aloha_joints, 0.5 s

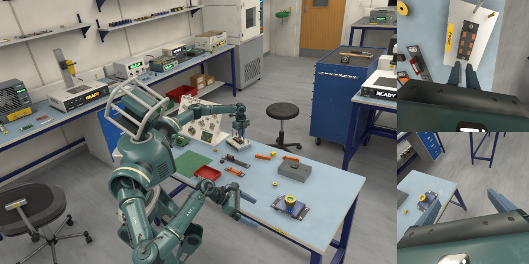R joints 70 58 -61 125 41 -76 -121, 536 -221 1072, 82 6 -57, 8 -100 0, 110. L joints 65 75 -70 55 87 -83 -70, 413 650 878, 0 1 -100, 75 66 0, 15. Torso joints 388. Base. Camera 587 -996 1883, -24 83 -50, 97 21 -12
[1.130, 1.304, -1.225, 0.955, 1.518, -1.442, -1.216, 0.14, 1.213, 1.019, -1.056, 2.183, 0.718, -1.319, -2.120, 1.00, 0.388, 0.000, 0.000, 0.000]

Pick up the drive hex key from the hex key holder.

[1.201, 1.373, -1.181, 1.124, 1.488, -1.568, -1.090, 0.21, 1.213, 1.020, -1.056, 2.183, 0.719, -1.318, -2.120, 1.00, 0.388, 0.000, 0.000, 0.000]
